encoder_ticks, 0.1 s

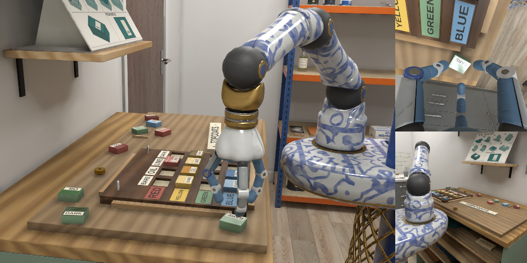R joints -58 51 7 56 -6 74 -97, 350 528 75, 0 -1 -100, -95 32 0, 53, tips 0 -35 146, 30 17 146, -30 18 146. Torso joints 543. Base. Camera 334 1241 418, 12 -95 -28, -99 -14 3
1386,2633,2128,2681,1979,2890,943,53,0,-35,146,30,17,146,-30,18,146,543,0,0,2048

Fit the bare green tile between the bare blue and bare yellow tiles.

1386,2634,2128,2683,1979,2887,944,53,0,-35,146,30,17,146,-30,18,146,543,0,0,2048
